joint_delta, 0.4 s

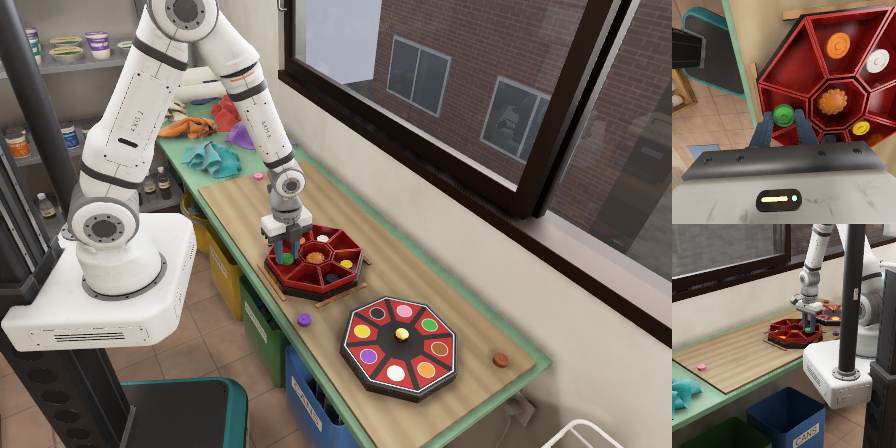R joints -15 23 137 0 20 -102, 400 92 903, 0 0 -100, 89 45 0, 31. Torso joints 538. Base. Camera 397 -691 1601, 12 79 -61, 99 -10 6

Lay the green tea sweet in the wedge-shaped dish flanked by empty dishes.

R499525502492468503499 B500500500
